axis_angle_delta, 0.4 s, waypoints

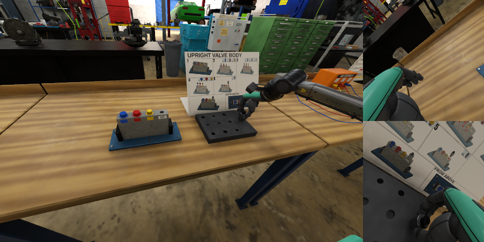R 547 -430 61, -1 -1 -100, 99 -12 -1, 20, tips 15 29 124, 24 64 125, 6 64 125, -10 40 61, -21 40 55. L 482 303 299, 0 0 -100, -100 0 0, 96, tips 15 12 123, 21 -106 124, 4 -106 125, -13 -107 122, -28 -104 102. Base. Head -15 28. Camera 179 -24 385, 74 -23 -63, -25 -97 5

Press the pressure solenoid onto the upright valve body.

right position: 0.1 2.7 6.5; rotation: -0.02 -0.07 1.00 0.5; gripper: 0.5; thumb: 0.2 2.5 -0.9; index: -0.1 -1.3 -0.4; middle: -0.1 -1.4 -0.6; ring: 0.0 0.1 -0.4; little: 0.0 0.1 -0.3
left position: 0.0 0.0 0.0
base: 0.0 0.0 0.0
